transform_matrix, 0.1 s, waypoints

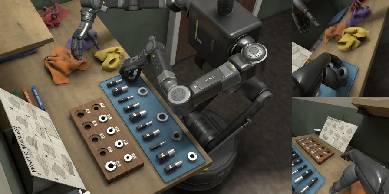R 526 -273 169, -3 46 -89, 93 34 15, 96, tips 15 -12 123, 21 106 124, 4 106 125, -13 107 122, -28 104 102. L 362 -179 22, 2 -2 -100, -82 57 -2, 39, tips 15 -18 125, 24 -72 126, 6 -72 126, -10 -40 66, -22 -39 59. Base. Camera 920 840 1227, -35 -55 -76, -86 51 3
right matrix: -0.367 0.930 -0.026 0.526 0.822 0.337 0.459 -0.273 0.436 0.148 -0.888 0.169; gripper: 0.096; thumb: 0.015 -0.012 0.123; index: 0.021 0.106 0.124; middle: 0.004 0.106 0.125; ring: -0.013 0.107 0.122; little: -0.028 0.104 0.102
left matrix: -0.572 -0.820 0.017 0.362 -0.820 0.572 -0.016 -0.179 0.003 -0.023 -1.000 0.022; gripper: 0.039; thumb: 0.015 -0.018 0.125; index: 0.024 -0.072 0.126; middle: 0.006 -0.072 0.126; ring: -0.010 -0.040 0.066; little: -0.022 -0.039 0.059
base: 0.000 0.000 0.000

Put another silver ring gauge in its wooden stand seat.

right matrix: -0.360 0.933 -0.017 0.526 0.827 0.327 0.457 -0.273 0.432 0.151 -0.889 0.168
left matrix: -0.580 -0.815 0.019 0.361 -0.815 0.580 -0.008 -0.179 -0.004 -0.020 -1.000 0.023; gripper: 0.021; thumb: 0.018 -0.047 0.117; index: 0.022 -0.057 0.122; middle: 0.006 -0.059 0.121; ring: -0.010 -0.040 0.063; little: -0.021 -0.040 0.057
